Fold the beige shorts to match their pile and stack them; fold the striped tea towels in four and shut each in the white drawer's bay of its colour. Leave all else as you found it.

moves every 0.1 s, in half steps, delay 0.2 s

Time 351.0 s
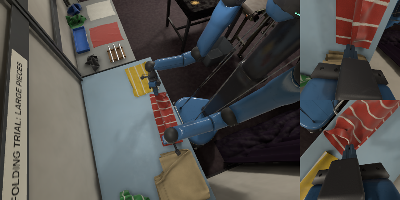C566 R503742368518588457473462411003e571681410 L524743283508600502597492523003e596678304

R487522498504494498500 L487522498500500496500
R489520497 L492520498501500497500
R493518499503496501500 L492518498501500497500
R493514499503496501500 L495514498501500497500
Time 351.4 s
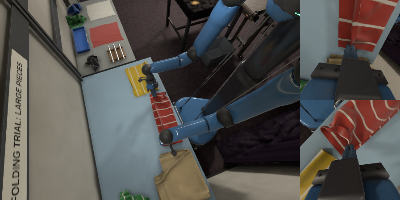C566 R499748367521589459476465410003e564680408 L520748282511599503596488523003e590676302

R495512498503496501500 L495510498501500497500
R497508499 L497508499501500497500
R498504501 L497504499
R500502500502500499500
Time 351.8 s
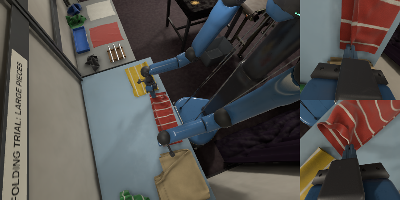C566 R498751367522590462478466408003e561679407 L519751282514599504596486523003e586674301

hold
hold
hold
hold
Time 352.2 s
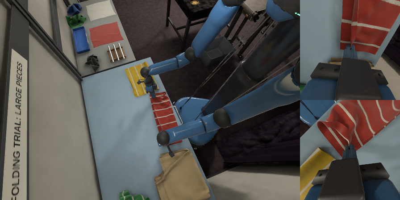C566 R498752367522590462478467408003e560679407 L519752282514599504596486523003e585674301

hold
R501500502
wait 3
R497500499501498502500 L500502500
R496502500 L497504499
R496502500504498503500 L495504498
R495504498505498504500 L495504498
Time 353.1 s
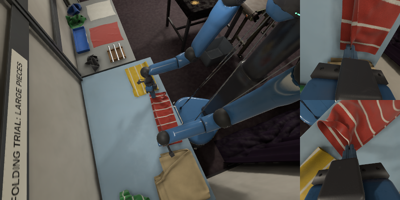C566 R498752367522590463479467408003e560679407 L519752282514599504596486523003e585674301

R495504498505498504500 L495504498500502500500
R495502498504496503500 L496504500
R495500498502496504500 L496502500
R497502499502498504500 L497502499
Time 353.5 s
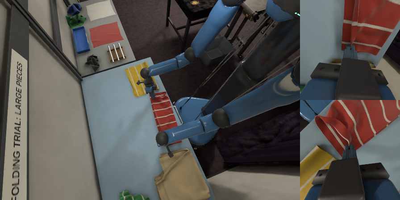C566 R497753367520592466482469407003e560678406 L518753281514599504596486523003e584673301

hold
L500500500
R500498500
hold
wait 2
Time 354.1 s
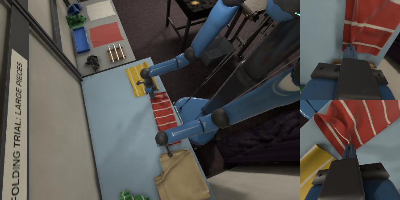C566 R496753367519592467483470406003e560678406 L517754281514599503596486523003e582672300

R500500500500500500510
hold
hold
hold
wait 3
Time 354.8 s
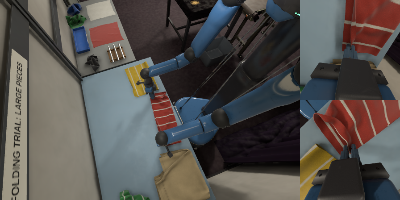C566 R496753367519592467483470406013e560678406 L517754281514599503596486523003e582672300

hold
R500498500503500501500
R501498502504500503506
R502496504505498504500
R502496504507498505511
R504494503510498506500
R506494503510496506506
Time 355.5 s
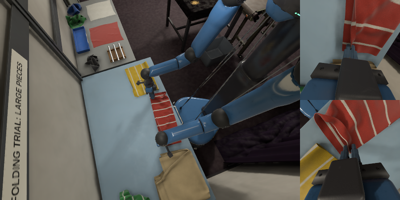C566 R496752367517594470485472405023e561679406 L517754281514599503596486523003e582672300

R505494502508496507500
R505496502509498509506
R505496502511498508500
R507496501510496506506
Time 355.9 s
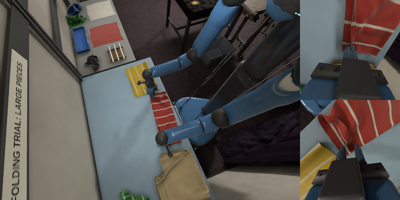C566 R497751368513596476488478403030e564679406 L517754281514599503596486523003e582672300

R507496501510496506500
R507496501510496506505
R507496501510496506500
R507498501508496507500
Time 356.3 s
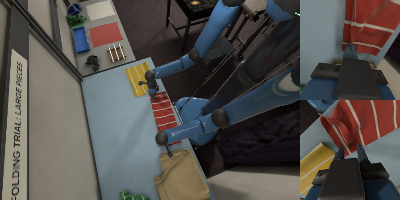C566 R498751368508598484491485402042e567680406 L517754281514599503596486523003e582672300

R509498500510498506500
R510498497510498506500
R510498497509496504500
R510498497509496504500
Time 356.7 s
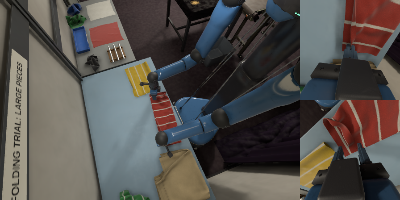C566 R500750368503600493495493400047e571681406 L517754281514599503596486523003e582672300

R511498494509496504500
R512498493509494504500
R513498495509494504500
R513500495511496503500
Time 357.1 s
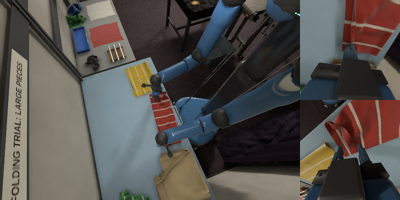C566 R502750367500600499498499400047e572681405 L517754281514599503596486523003e582672300

R513500495512496505500
R512498496512494505500
R514500497513494502500
R513502495514492504500
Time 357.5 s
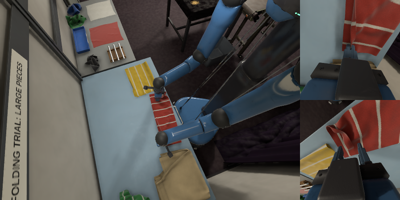C566 R505750366496600507501507400047e574681405 L517754281514599503596486523003e582672300

R513506495514492504500
R514510497513494502500
R512512498510496501500
R507512501508496502500
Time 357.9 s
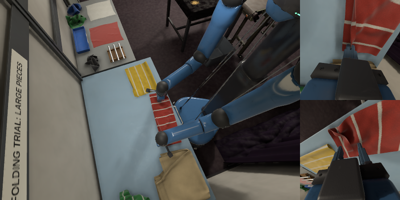C566 R508750365493598517507517402047e574681404 L517754281514599503596486523003e582672300

R499510512
R493506524
R488504532
R486500533
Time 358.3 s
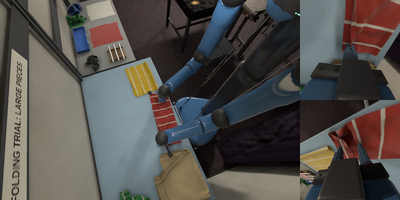C566 R509753366490597523509524403047e575681404 L517754281514599503596486523003e582672300

R485498531
R481500528
R477500524
R475500521
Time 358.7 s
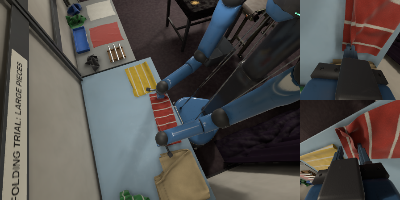C566 R506753373491597522509523403047e575682406 L517754282514599503596486523003e582672300

R471498518
R469498514
R468500513
R468498513
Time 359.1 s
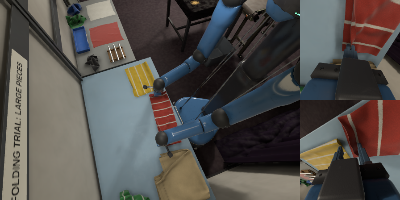C566 R499753378491597522509523403047e572681405 L517754281514599503596486523003e583672300

R470496512
R474492512
R481486510
R487482509
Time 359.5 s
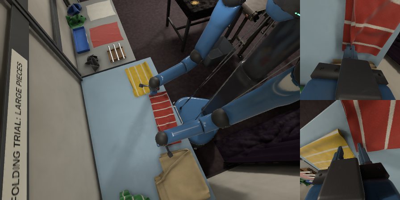C566 R493753380491597522509523403047e568680404 L517754281514599503596486523003e583672300

R490484507
R494490506
R497494504
hold
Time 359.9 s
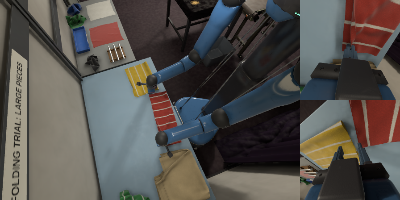C566 R490750382491597522509523403047e566680404 L517754281514599503596486523003e582672300

hold
L500500500500500500510
hold
hold
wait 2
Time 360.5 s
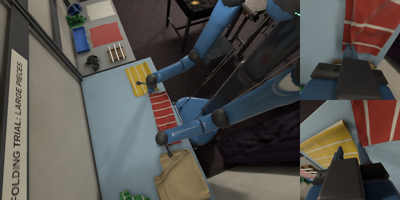C566 R490749383491597523509523403047e566680404 L517754281514599503596486523003e582672300

hold
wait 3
R500496500 L500498500499500503504
R500494500 L500498500498500505509
R500490500498502501500 L500500500497498511500
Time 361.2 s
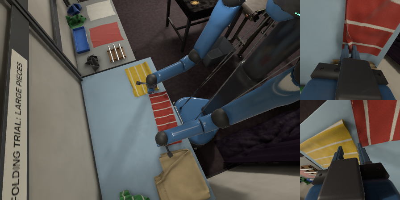C566 R490749383491597523509523403047e566680404 L517754281514599503596486523013e582672300

R500486500497504499500 L498500501496498514513
R500482500497504499500 L498500501495502516500
R499482498498504501500 L498500501497506520506
R499486498498504501500 L498502501497508520500
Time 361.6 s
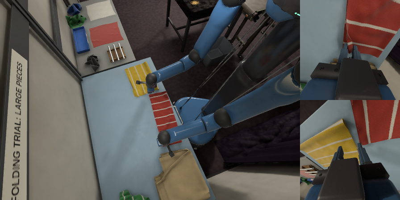C566 R489747383491597521507522403047e566680404 L516754281505600501597495523026e589676302

R499486498496506502500 L498502501496510518503
R497484499494508501500 L497500504497510515500
R497482499494508501500 L495500503498508513500
R496480497492510502500 L486500499498504508500
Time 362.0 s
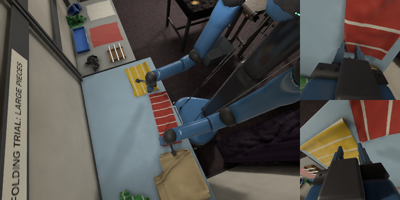C566 R489744382491598520504520402047e567680404 L516754282492600498598508518034e596678304

R496478497490514503500 L480502497
R494474497488516504500 L473500496
R494474497488516504500 L471500497
R495476498488516502500 L478500501500504500500
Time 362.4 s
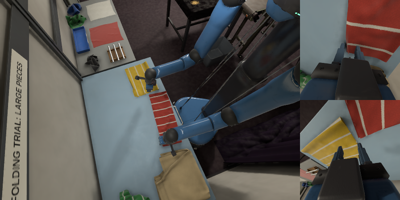C566 R488739382491599514495514401047e567680405 L513754282486599497598514514034e597678304

R495476498488516502500 L486500508500510500500
R495478496490516503500 L492498518500514500500
R495480496490516503500 L494498523500518500500
R495480498488516504500 L494498526501520502500
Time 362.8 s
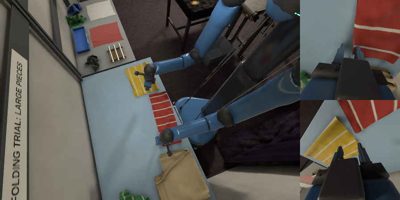C566 R487734381490599506483504402047e568680406 L508754282486599498598514511034e591676303

R495480498488516504500 L495500528501520502500
R494480497490514503500 L496500530499520503500
R494482497489514501500 L496500530499518503500
R495482496488516502500 L495500528501512502500
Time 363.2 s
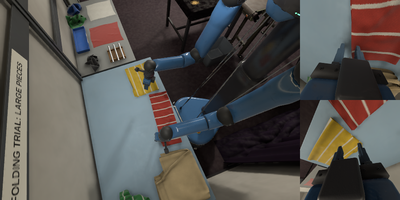C566 R486729380487599499470496405047e568681407 L507754288485599500599515496034e591676305

R495480496488516504500 L496500527501508502500
R494480497490514503500 L496498527
R495480498490514503500 L496498527
R495480498488516504500 L495500525
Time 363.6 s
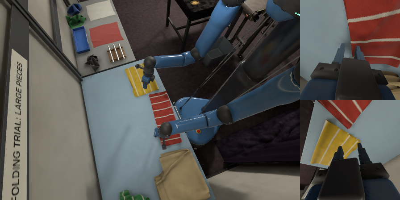C566 R484725379485599492460487409047e569681408 L506754294484599501598516486034e592677306

R496482497488516504500 L496500522500498500500
R495482496488516504500 L494500523500496500500
R495482496488516502500 L494500522
R494480497488516502500 L490500519501498497500
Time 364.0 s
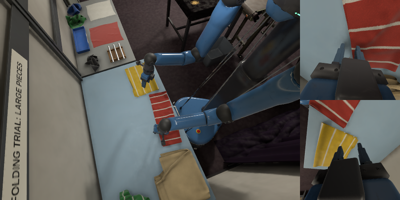C566 R483721379481597486450478416047e569681408 L505754299484599501598516486034e591677308

R494480497490516503500 L487498518
R494480497488516504500 L484498518499502498500
R494480497488516504500 L484498516
R496482497490514503500 L482498512
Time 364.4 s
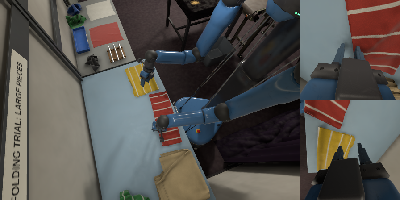C566 R482717378477595480440470425047e570681409 L502754304485599501598515488034e588676309

R496482497490514503500 L482498510501498502500
R496484497490514503500 L485496506502496504500
R495486496490514503500 L486492503501492506500
R495488496490512503500 L489488501501488506500
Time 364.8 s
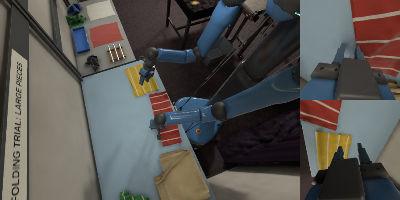C566 R481712377472593475433463436047e572681410 L498754307485599501598515488034e584674310

R496488497490512503500 L493482499502486508500
R497488499492512502500 L492474498503484510500
R496488497492510502500 L491470496501482511500
R496490497492510502500 L493468495501480511500
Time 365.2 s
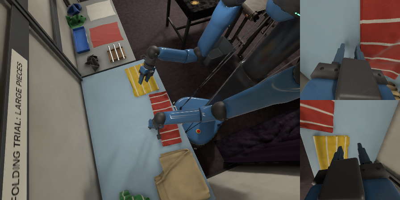C566 R480710377468590471428457446047e573682410 L496751307480598501598520496034e585674310

R497492499494508501500 L494468494502482508500
R497494499495508503500 L495470491502486508500
R497494499495508503500 L497474490501488506500
R499496498 L499482494500492504500
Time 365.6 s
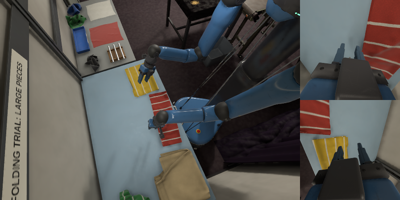C566 R479708376464588469425453454047e574682410 L494744306473596498596527510034e589676310

R500498500498502501500 L498488496501496502500
R500500500 L499494498
L500498500500498500500
hold
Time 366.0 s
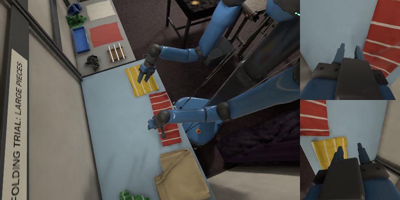C566 R479707376462587468424451458047e575682411 L494740304469595497594531516034e591677310

hold
R496496500499504498500 L500492504501502502500
R489492501498506496500 L499480512502502504503
R479486502496510493500 L498466522503500505500
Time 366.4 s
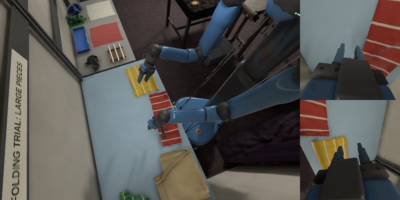C566 R478707376462587468424451458047e575682411 L493740304469595497594531517034e591677310

R469482505495516491500 L497452531504500507504
R461476508494522489500 L495440541507502508500
R458474507493524488497 L495432546507502508500
R455472506492524486500 L494430549507502510500
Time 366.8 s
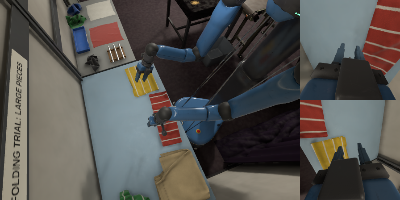C566 R474704376463588469418454466047e569681410 L493733309465594499592534517038e593678311

R454470507492526486500 L493428547507500510500
R452470508494526485500 L494426549507502510500
R452472508494526485500 L494424549507502510503
R454472507492526486500 L494426549509502509500
